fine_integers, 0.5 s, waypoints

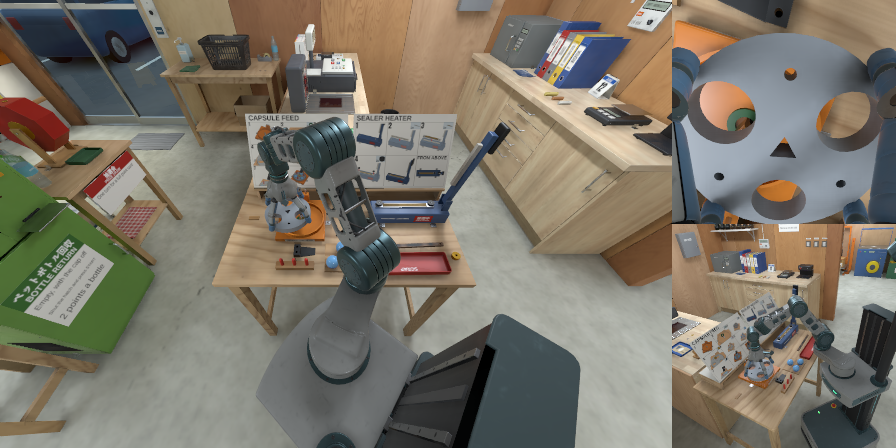R 504 -248 113, 0 0 -100, 98 18 0, 160, tips 0 -96 156, 95 0 156, 0 95 156, -96 0 156. Base. Head -52 50. Camera -12 103 745, 40 -50 -77, -78 -62 0
50415,-24779,11286,-20147,-24059,-49,16040,0,-9592,15569,9528,0,15636,0,9510,15610,-9578,0,15570,0,0,0,-9020,8736

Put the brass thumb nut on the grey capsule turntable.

49384,-30041,9444,-22410,-22034,77,15714,0,-8061,16095,6700,0,16404,0,7043,16322,-7096,0,16281,4,0,2,-8994,8731
